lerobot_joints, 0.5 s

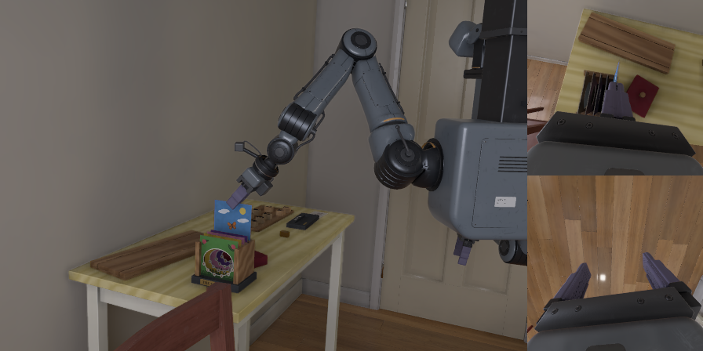R joints 29 -4 6 74 11 -101 93, 595 -244 707, 5 14 -99, 95 -30 0, 94. L joints 147 8 88 141 46 -13 -13, 176 645 1010, 31 57 -76, 86 -50 -2, 1. Torso joints 386. Base. Camera -1152 715 1338, 98 -11 -19, -10 -99 4
{"right_j1.pos": 28.7, "right_j2.pos": -3.5, "right_j3.pos": 6.1, "right_j4.pos": 74.4, "right_j5.pos": 11.4, "right_j6.pos": -100.8, "right_j7.pos": 92.8, "right_grip.pos": 100, "left_j1.pos": 146.6, "left_j2.pos": 8.4, "left_j3.pos": 88.0, "left_j4.pos": 140.9, "left_j5.pos": 46.3, "left_j6.pos": -13.3, "left_j7.pos": -12.9, "left_grip.pos": 1, "t1.pos": 385.6, "forward.pos": 0.0, "left.pos": 0.0, "turn_left.pos": 0.0}

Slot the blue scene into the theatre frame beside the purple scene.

{"right_j1.pos": 28.6, "right_j2.pos": -3.5, "right_j3.pos": 6.1, "right_j4.pos": 74.4, "right_j5.pos": 11.4, "right_j6.pos": -100.8, "right_j7.pos": 92.8, "right_grip.pos": 100, "left_j1.pos": 142.7, "left_j2.pos": 20.1, "left_j3.pos": 96.7, "left_j4.pos": 140.3, "left_j5.pos": 44.7, "left_j6.pos": -26.9, "left_j7.pos": -15.4, "left_grip.pos": 0, "t1.pos": 386.2, "forward.pos": 0.0, "left.pos": 0.0, "turn_left.pos": 0.0}
